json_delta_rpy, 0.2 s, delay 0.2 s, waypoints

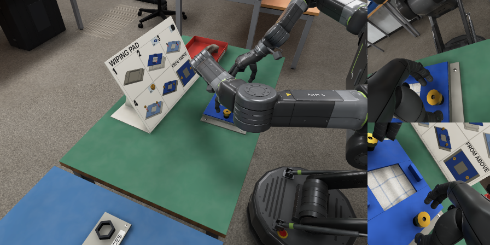R 455 -101 63, 0 0 -100, 90 43 0, 55, tips 15 11 124, 24 82 125, 6 82 125, -10 40 66, -21 39 60. L 456 103 62, 0 0 -100, 90 43 0, 56, tips 15 -11 124, 24 -82 125, 6 -82 125, -10 -40 66, -21 -39 59. Base. Camera 316 836 720, 28 -65 -71, -91 -41 0

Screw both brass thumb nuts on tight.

{"right": {"position": {"x": -11.0, "y": -40.9, "z": 58.6}, "rotation": {"roll": -0.3, "pitch": -0.2, "yaw": -9.5}, "thumb": {"thumb_x": -0.2, "thumb_y": -0.7, "thumb_z": 0.0}, "index": {"index_x": 0.0, "index_y": 0.2, "index_z": 0.0}, "middle": {"middle_x": -0.1, "middle_y": 0.7, "middle_z": -0.1}, "ring": {"ring_x": 0.0, "ring_y": 0.0, "ring_z": -0.5}, "little": {"little_x": 0.3, "little_y": -0.8, "little_z": -0.6}}, "left": {"position": {"x": -5.2, "y": 18.5, "z": 46.4}, "rotation": {"roll": 0.0, "pitch": 0.0, "yaw": 8.3}, "grip": 0.59, "thumb": {"thumb_x": -0.1, "thumb_y": -0.1, "thumb_z": 0.0}, "index": {"index_x": -0.1, "index_y": 0.0, "index_z": 0.6}, "middle": {"middle_x": -0.5, "middle_y": -0.2, "middle_z": 0.2}, "ring": {"ring_x": -0.1, "ring_y": 0.1, "ring_z": -0.4}, "little": {"little_x": 0.2, "little_y": 0.0, "little_z": 0.0}}, "base": {"forward": -0.2, "left": -0.3, "turn_left": 0.0}}
